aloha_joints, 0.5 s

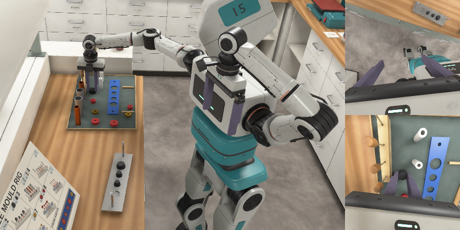R joints 61 82 -70 56 -89 81 -87, 363 -697 36, 0 0 -100, -86 50 0, 28. L joints 161 47 -104 104 -32 114 -115, 252 215 455, 0 0 -100, 0 -100 0, 128. Torso joints 398. Base. Camera 870 970 1169, -41 -69 -60, -88 47 7
[2.809, 0.813, -1.816, 1.823, -0.557, 1.987, -2.010, 1.00, 1.068, 1.435, -1.214, 0.982, -1.546, 1.414, -1.510, 0.22, 0.398, 0.000, 0.000, 0.000]

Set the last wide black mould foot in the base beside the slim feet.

[2.808, 0.813, -1.816, 1.822, -0.557, 1.987, -2.010, 1.00, 1.083, 1.538, -1.188, 1.269, -1.555, 1.465, -1.316, 0.00, 0.398, 0.000, 0.000, 0.000]
